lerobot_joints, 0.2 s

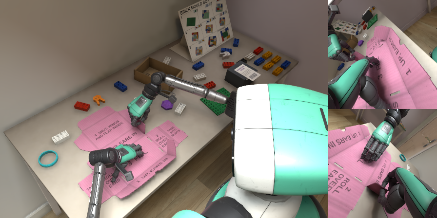R joints 67 27 -56 61 91 -74 -71, 592 -113 42, 7 1 -100, 0 100 1, 0, tips 17 38 106, 19 52 108, 7 44 65, -10 40 58, -22 40 53. L joints 45 33 -49 96 70 -67 -43, 479 45 3, 8 0 -100, -13 99 -1, 96, tips 15 29 113, 21 -122 114, 4 -124 113, -13 -122 111, -28 -117 92. Torso joints 244. Base. Camera 8 378 945, 46 -51 -73, -70 -71 5
{"right_j1.pos": 66.6, "right_j2.pos": 27.3, "right_j3.pos": -55.6, "right_j4.pos": 60.9, "right_j5.pos": 90.8, "right_j6.pos": -74.4, "right_j7.pos": -70.7, "right_grip.pos": 0, "right_thumb_x.pos": 17.2, "right_thumb_y.pos": 38.3, "right_thumb_z.pos": 105.9, "right_index_x.pos": 19.0, "right_index_y.pos": 52.3, "right_index_z.pos": 107.8, "right_middle_x.pos": 6.8, "right_middle_y.pos": 43.5, "right_middle_z.pos": 65.3, "right_ring_x.pos": -10.0, "right_ring_y.pos": 40.4, "right_ring_z.pos": 58.0, "right_little_x.pos": -21.5, "right_little_y.pos": 40.2, "right_little_z.pos": 52.8, "left_j1.pos": 44.7, "left_j2.pos": 33.2, "left_j3.pos": -49.3, "left_j4.pos": 96.3, "left_j5.pos": 70.0, "left_j6.pos": -66.7, "left_j7.pos": -42.8, "left_grip.pos": 100, "left_thumb_x.pos": 14.8, "left_thumb_y.pos": 28.9, "left_thumb_z.pos": 113.1, "left_index_x.pos": 20.6, "left_index_y.pos": -121.6, "left_index_z.pos": 114.0, "left_middle_x.pos": 4.0, "left_middle_y.pos": -123.6, "left_middle_z.pos": 112.9, "left_ring_x.pos": -12.6, "left_ring_y.pos": -122.1, "left_ring_z.pos": 111.3, "left_little_x.pos": -28.2, "left_little_y.pos": -117.3, "left_little_z.pos": 92.1, "t1.pos": 243.8, "forward.pos": 0.0, "left.pos": 0.0, "turn_left.pos": 0.0}

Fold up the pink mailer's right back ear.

{"right_j1.pos": 65.8, "right_j2.pos": 28.8, "right_j3.pos": -55.5, "right_j4.pos": 63.8, "right_j5.pos": 90.1, "right_j6.pos": -73.3, "right_j7.pos": -70.0, "right_grip.pos": 0, "right_thumb_x.pos": 19.8, "right_thumb_y.pos": 56.8, "right_thumb_z.pos": 94.2, "right_index_x.pos": 23.0, "right_index_y.pos": 35.0, "right_index_z.pos": 94.9, "right_middle_x.pos": 6.8, "right_middle_y.pos": 43.5, "right_middle_z.pos": 64.2, "right_ring_x.pos": -10.0, "right_ring_y.pos": 41.0, "right_ring_z.pos": 56.9, "right_little_x.pos": -21.2, "right_little_y.pos": 40.5, "right_little_z.pos": 52.3, "left_j1.pos": 44.7, "left_j2.pos": 32.4, "left_j3.pos": -50.3, "left_j4.pos": 94.4, "left_j5.pos": 68.9, "left_j6.pos": -66.8, "left_j7.pos": -43.1, "left_grip.pos": 100, "left_thumb_x.pos": 15.6, "left_thumb_y.pos": 21.1, "left_thumb_z.pos": 117.3, "left_index_x.pos": 20.6, "left_index_y.pos": -116.4, "left_index_z.pos": 116.8, "left_middle_x.pos": 4.0, "left_middle_y.pos": -120.8, "left_middle_z.pos": 115.8, "left_ring_x.pos": -12.5, "left_ring_y.pos": -122.1, "left_ring_z.pos": 111.2, "left_little_x.pos": -28.2, "left_little_y.pos": -118.3, "left_little_z.pos": 90.9, "t1.pos": 243.1, "forward.pos": 0.0, "left.pos": 0.0, "turn_left.pos": 0.0}
